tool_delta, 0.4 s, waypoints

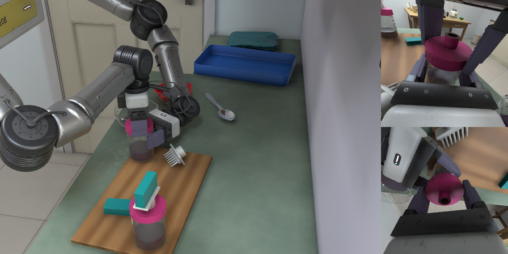R -140 577 954, 0 100 0, 16 0 -99, 71. L -136 620 958, -65 1 -76, -76 0 65, 66. Base. Camera 690, 0 53 85, 100 1 0

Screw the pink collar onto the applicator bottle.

R498500502500500550490 L500500499500500500496 B500500500
